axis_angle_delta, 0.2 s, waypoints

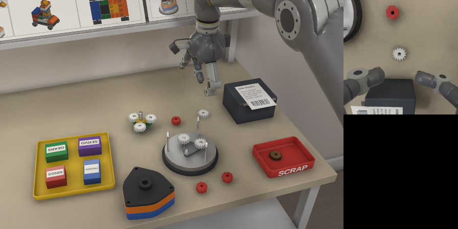R 754 141 900, -1 -1 -100, 100 8 -1, 44, tips 0 -36 161, 30 120 161, 0 31 160, -30 124 157. Base. Camera -134 397 1514, 78 -14 -61, -18 -98 0

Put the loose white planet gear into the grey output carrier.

position: 0.0 0.0 -2.0; rotation: 0.24 -0.90 0.37 0.7; gripper: 4.7; thumb: 0.0 -0.1 -0.1; index: 0.0 0.5 -0.5; middle: 0.0 0.2 0.0; ring: 0.0 0.0 -0.1
base: 0.0 0.0 0.0
